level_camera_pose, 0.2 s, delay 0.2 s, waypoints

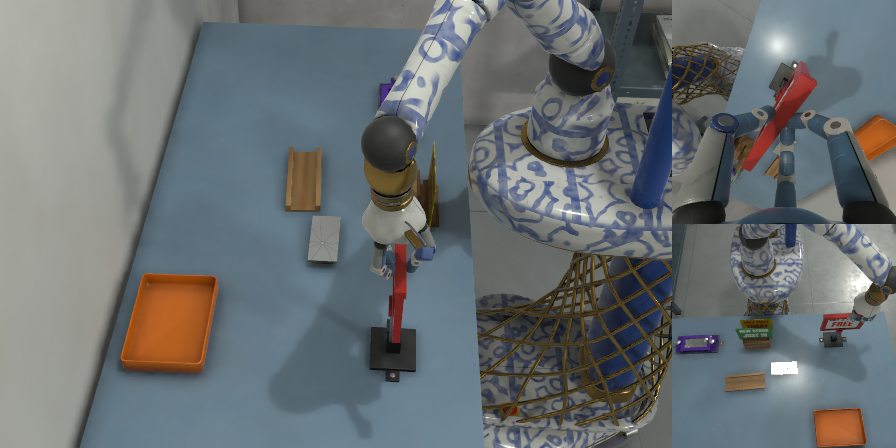R 97 1037 938, 9 99 4, -99 9 6, 13, tips 0 -19 147, 7 9 143, -7 9 144. Base. Camera 1296, 0 71 70, 100 0 0
R524759485509599504401509506013t500500500i500500500m500500500 B500500500

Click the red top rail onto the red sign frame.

R524759485509599504401509506000t500513495i496493496m504492496
